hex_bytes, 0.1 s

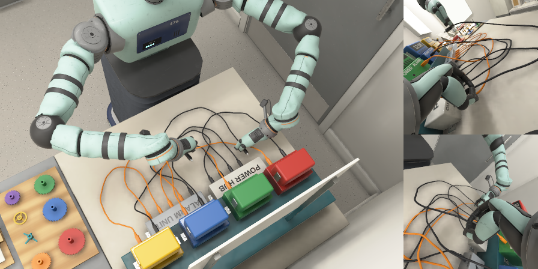R 39 1153 459, 0 100 0, 85 0 52, 0, tips 14 33 90, 16 44 92, 5 38 53. L 233 1260 529, -19 98 1, 78 15 61, 0, tips 14 -32 90, 16 -44 92, 5 -38 53. Base. Camera 1290, 7 91 41, 100 -8 0

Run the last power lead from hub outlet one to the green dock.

800800800800800800FEB8008008008008008008008008007BA809831800800800FE5800800800800800800800800800800800800
